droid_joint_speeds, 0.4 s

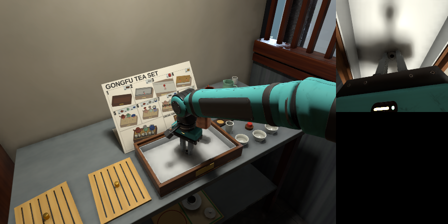R joints -12 -2 116 0 66 76, 594 112 826, 0 0 -100, 90 44 0, 22. Camera 76 397 1425, 76 -32 -57, -42 -90 -6

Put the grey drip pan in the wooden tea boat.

[0.00, 0.00, 0.01, 0.00, -0.01, 0.00, 0.99]
